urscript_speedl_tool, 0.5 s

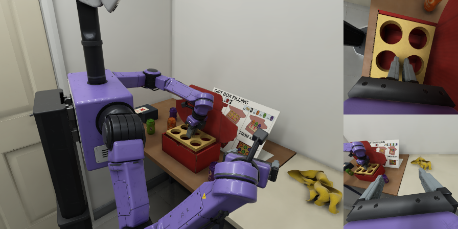R 221 374 503, 48 35 80, 86 -1 -51, 94. L 99 587 998, -23 94 27, 76 0 65, 14. Base. Camera 1565, 0 43 90, 100 -1 0

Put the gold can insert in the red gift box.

speedl(in_tool([0.000, 0.000, 0.000, 0.00, 0.00, 0.00]), a=5) # right
rq_move(0) # right
speedl(in_tool([-0.050, 0.003, 0.135, 0.00, 0.00, 0.00]), a=5) # left
rq_move(255) # left
set_base([0.000, 0.000, 0.000])
